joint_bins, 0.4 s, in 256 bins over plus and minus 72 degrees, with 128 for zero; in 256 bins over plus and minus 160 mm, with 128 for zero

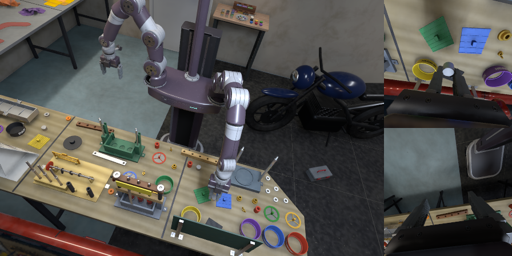R joints 91 3 21 127 -1 28 -91, 55 -460 246, -1 -2 -100, 0 100 -2, 94. L joints 14 48 16 85 11 17 -24, 551 297 114, 26 1 -97, 0 100 1, 27. Torso joints 716. Base. Camera 1028 171 1132, -64 -6 -77, -25 96 13

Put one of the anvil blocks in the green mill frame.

128 128 128 128 128 128 128 255 128 128 128 128 128 128 128 0 128 95 40 128
